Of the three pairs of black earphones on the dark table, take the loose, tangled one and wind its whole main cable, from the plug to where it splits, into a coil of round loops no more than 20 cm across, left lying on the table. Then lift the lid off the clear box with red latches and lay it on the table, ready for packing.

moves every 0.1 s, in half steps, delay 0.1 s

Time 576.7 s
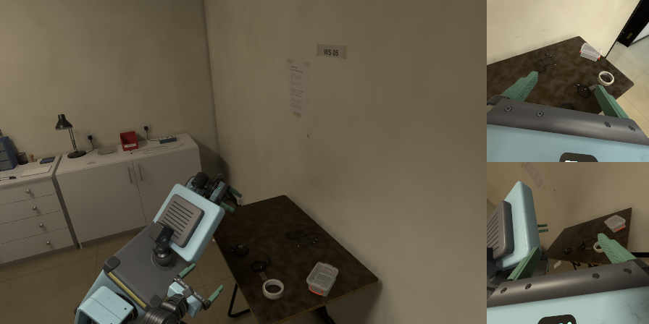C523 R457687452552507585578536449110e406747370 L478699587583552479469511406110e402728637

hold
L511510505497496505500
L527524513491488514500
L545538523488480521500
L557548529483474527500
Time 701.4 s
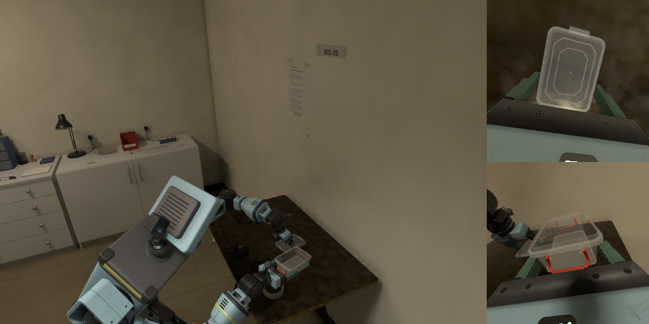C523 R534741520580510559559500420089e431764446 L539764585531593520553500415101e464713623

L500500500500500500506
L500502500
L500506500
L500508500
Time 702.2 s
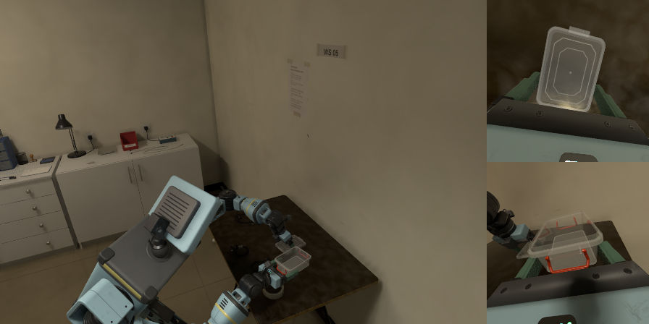C523 R534741520580510559559500420089e431764446 L539766585531593520553500415102e464713623

L500506500
L500508500
L500508500
L500506500
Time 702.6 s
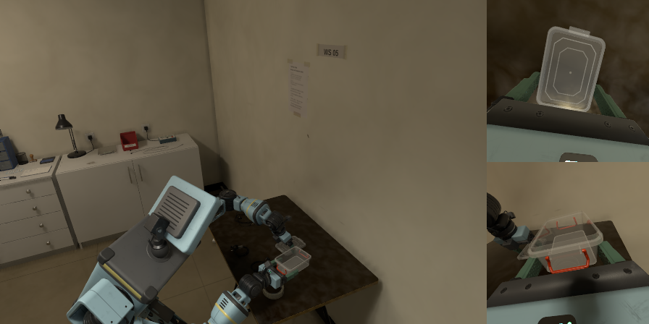C523 R534741520580510559559500420089e431764446 L539768585531593520553500415102e464713623

L500506500
L500508500
L500500500
hold
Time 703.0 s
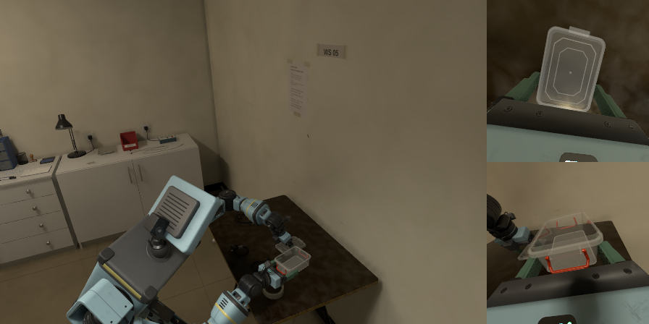C523 R534741520580510559559500420089e431764446 L539768585532593519553499415102e463713624

hold
hold
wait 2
L500500500502500501510
hold
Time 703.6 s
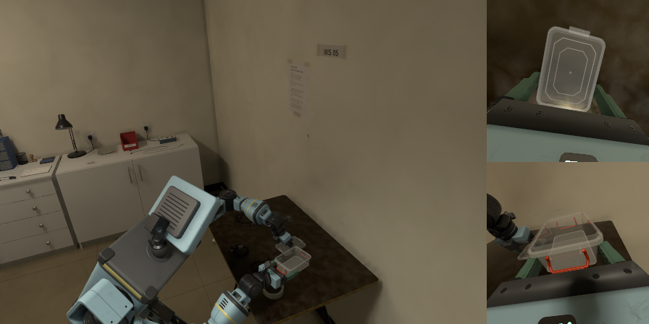C523 R534741520580510559559500420089e431764446 L539768585531593520553500415102e464713623

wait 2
L500502500
hold
L500494500
L500472500
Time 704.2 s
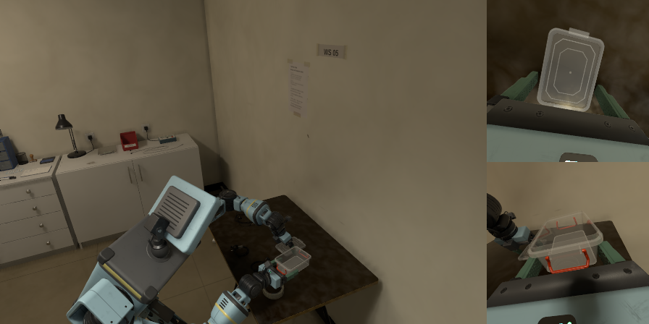C523 R534741520580510559559500420089e431764446 L539768585531593520553501415110e464713623

L500448500
L498428499
L502412492
L500406476500498500500
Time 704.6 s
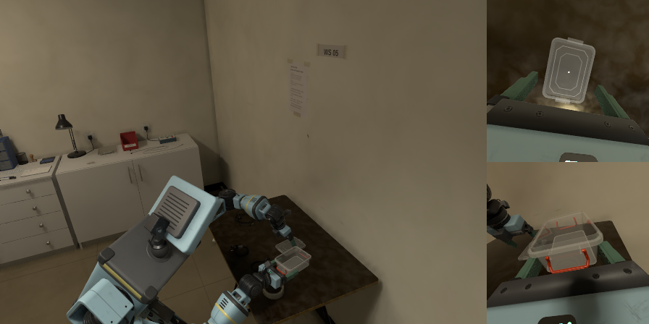C523 R534741520580510559559500420089e431764446 L539755585531593520553501415110e464712623

L500406462
L500408452500496500500
Re500500500 L499410445500496500500e540464461
L497414439500496500500e541458453
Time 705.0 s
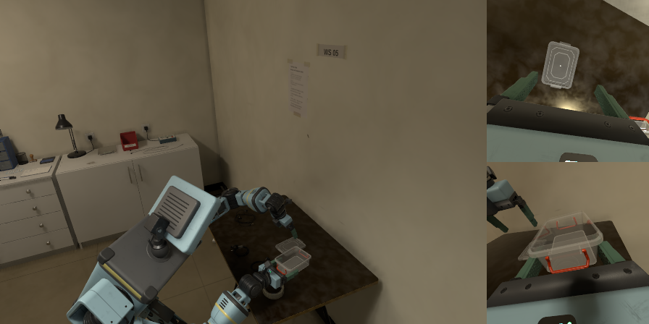C523 R534741520580510559559500420089e431764446 L539735576531593521555500416110e470708618

L499428431500496500500
L498460413500496500500
L499484401500496500500
L498494400
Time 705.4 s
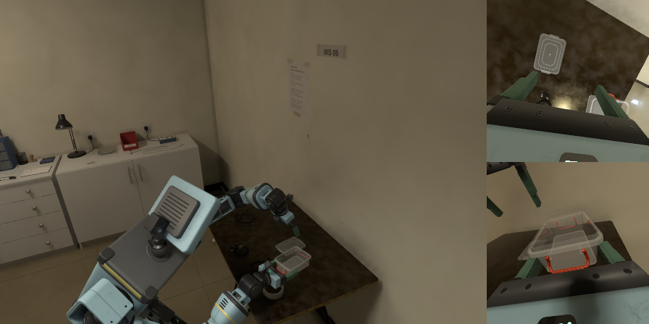C523 R534741520580510559559500420089e431764446 L539722560531593522557500418110e479700607

L497496406500498500500e537482433
L497496415e525470441
L497496421500498500500e519466445
L499496431e518476447
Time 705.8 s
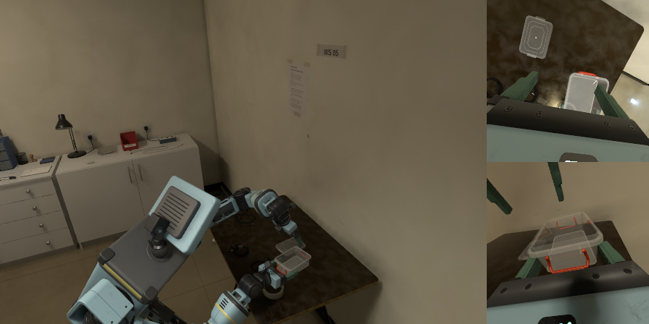C523 R534741520580511559559500420089e431764446 L538721540530593523559501419110e487695593

L499498440498498499500
L498504451
L499508460
L498516471500500500500
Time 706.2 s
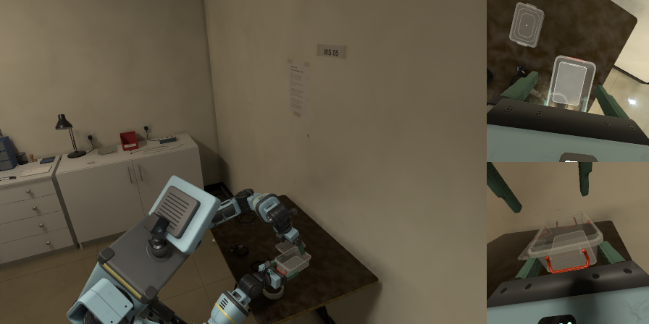C523 R534741520580510559559500420089e431764446 L538721527530593523560500420110e491692582

L499518484
L500510496
hold
hold
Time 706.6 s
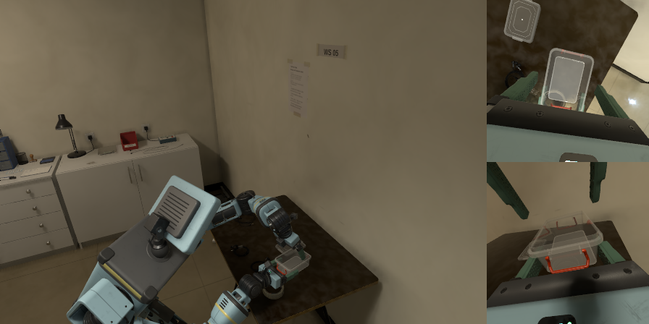C523 R534741520580510559559500420089e431764446 L538724524530593523560501420110e492693579

L503510499
L504520500500498500500
L503524499
L500524500
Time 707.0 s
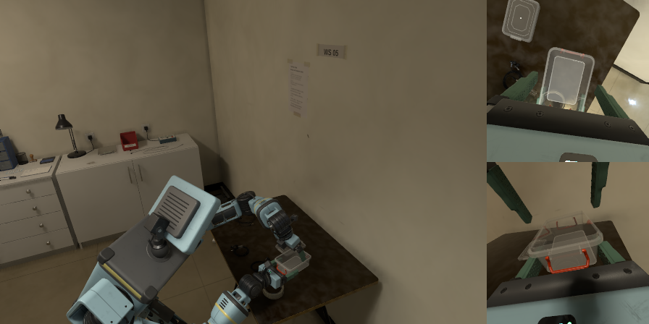C523 R534741520580510559559500420089e431764446 L539727524530593523561500420110e492693579

L500524500
L502524501
L500522500
L500520500
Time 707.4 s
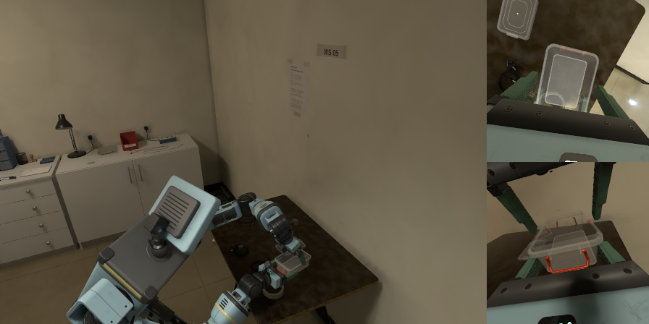C523 R534741520580510559559500420089e431764446 L539732524530593523561501420110e492696580

L500518500
L500514500
L500508500
hold
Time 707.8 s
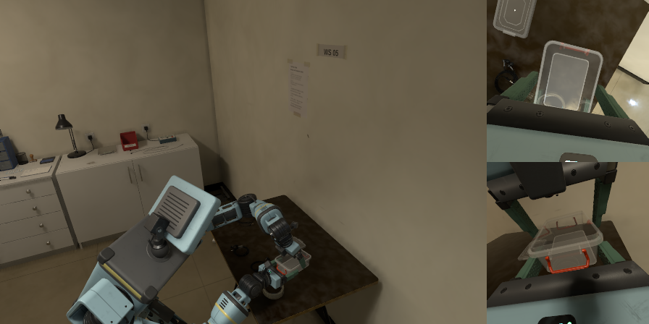C523 R534741520580510559559500420089e431764446 L539735524530593523561501420110e493698581

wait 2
L500500500498500499492
L498500499
L498500499497502501492
L498500499499502502492
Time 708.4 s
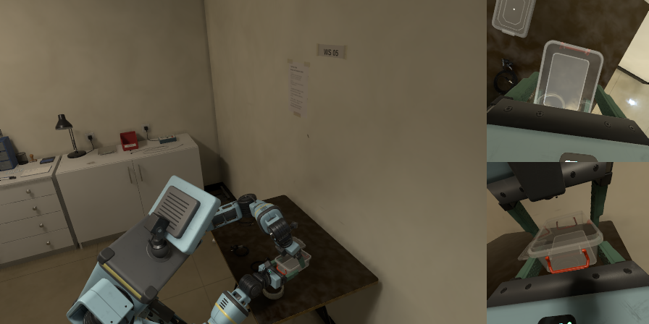C523 R534741520580510559559500420089e431764446 L539735524530593523561500420102e492698581

L500500500500500500500
L500500500500500500492
hold
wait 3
R500500500500500500521
